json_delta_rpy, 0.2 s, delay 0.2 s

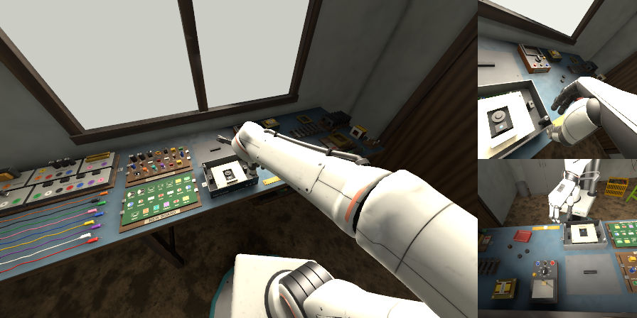R 467 117 96, 3 3 -100, 88 -47 1, 38, tips 21 36 177, 34 94 178, 8 96 178, -14 57 94, -30 55 85. Base. Head 4 45. Camera 21 163 606, 70 5 -71, 8 -100 0

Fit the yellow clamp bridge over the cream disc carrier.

{"arm": {"position": {"x": 5.2, "y": -15.7, "z": -2.5}, "rotation": {"roll": 0.1, "pitch": -0.1, "yaw": 6.4}, "grip": 0.14, "thumb": {"thumb_x": 0.5, "thumb_y": 6.1, "thumb_z": -1.5}, "index": {"index_x": -0.5, "index_y": -3.1, "index_z": -1.0}, "middle": {"middle_x": 0.0, "middle_y": -2.4, "middle_z": -1.5}, "ring": {"ring_x": 0.1, "ring_y": -0.1, "ring_z": -1.1}, "little": {"little_x": 0.2, "little_y": -0.3, "little_z": -0.9}}}
